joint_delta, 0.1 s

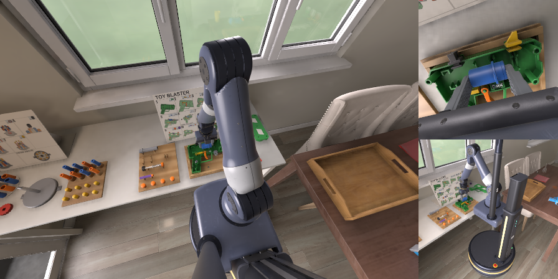R joints -10 44 109 1 27 8, 412 62 810, 0 0 -100, 2 -100 0, 59. Torso joints 507. Base. Head -13 58. Camera 8 138 1519, 52 -12 -85, -23 -97 0

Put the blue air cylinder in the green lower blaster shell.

R499513498500489500491 B500500500
